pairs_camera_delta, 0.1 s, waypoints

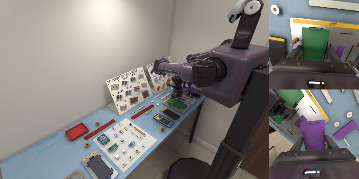R 483 -8 1339, 1 86 51, -17 -50 85, 77. L 362 110 1262, 2 86 51, 70 -38 61, 92. Base. Camera 774, -1 -86 -51

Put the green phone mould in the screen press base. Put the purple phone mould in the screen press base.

R: position x=-2 y=+1 z=-1 rotation rx=-0.1 ry=+1.7 rz=+1.0 grip=-7 | L: position x=+0 y=-4 z=-3 rotation rx=+0.2 ry=+0.0 rz=-0.1 grip=-4 | base forward=+0 left=-1 turn_left=-0.1
